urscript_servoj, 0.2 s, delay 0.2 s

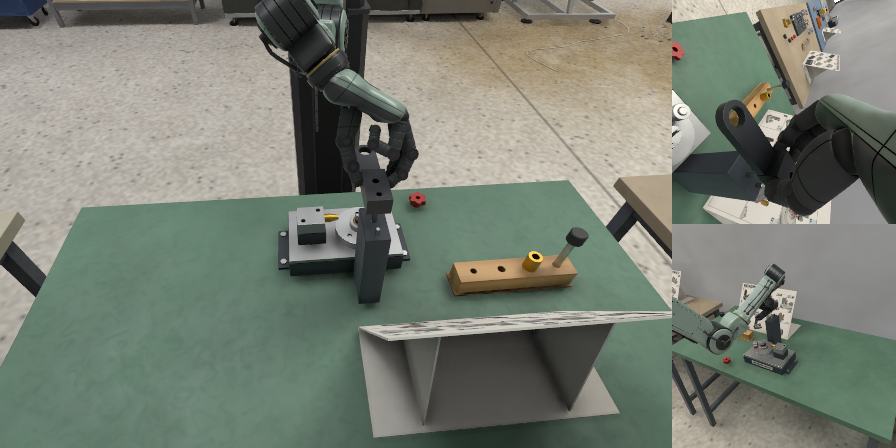R joints 17 28 91 43 -98 -99, 703 -41 282, 49 -3 -87, 5 100 -1, 33, tips 20 29 148, 31 81 150, 8 81 150, -13 51 67. Torso joints 831. Base. Camera 1158 -185 677, -67 12 -73, 16 99 2
servoj([0.2942, 0.4945, 1.5963, 0.7500, -1.7065, -1.7330])
rq_move(181)
set_thumb([0.020, 0.029, 0.148])
set_index([0.031, 0.081, 0.150])
set_middle([0.008, 0.081, 0.150])
set_ring([-0.013, 0.051, 0.067])
set_torso([0.831])
set_base([0.000, 0.000, 0.0000])

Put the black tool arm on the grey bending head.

servoj([0.2912, 0.5028, 1.5888, 0.7481, -1.7122, -1.7252])
rq_move(214)
set_thumb([0.022, 0.069, 0.133])
set_index([0.029, 0.060, 0.144])
set_middle([0.007, 0.060, 0.142])
set_ring([-0.013, 0.051, 0.068])
